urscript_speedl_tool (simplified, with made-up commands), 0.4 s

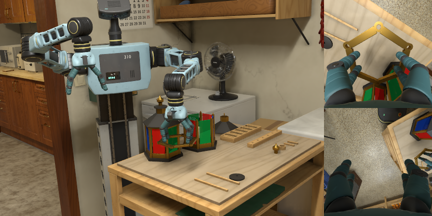R -290 243 1357, 0 100 0, 95 0 32, 112, tips 19 -66 131, 19 66 131, -19 66 131, -19 -66 131. L 34 466 1395, 0 100 0, -95 0 32, 77, tips 18 47 131, 19 -47 132, -19 -47 131, -19 46 131. Base. Camera 616, -1 24 97, 100 6 0

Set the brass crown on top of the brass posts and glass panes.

right: speedl(in_tool([0.000, -0.001, 0.000, 0.00, 0.00, 0.00]), a=5)
right: rq_move(0)
right: set_thumb([0.000, 0.000, 0.000])
right: set_index([0.000, 0.000, 0.000])
right: set_middle([0.000, 0.000, 0.000])
right: set_ring([0.000, 0.000, 0.000])
left: speedl(in_tool([-0.204, -0.006, -0.142, 0.01, 0.00, -0.08]), a=5)
left: rq_move(0)
left: set_thumb([0.003, 0.006, -0.001])
left: set_index([0.000, -0.005, -0.003])
left: set_middle([0.000, -0.005, -0.001])
left: set_ring([0.000, 0.009, -0.003])
set_base([0.000, 0.000, 0.000])
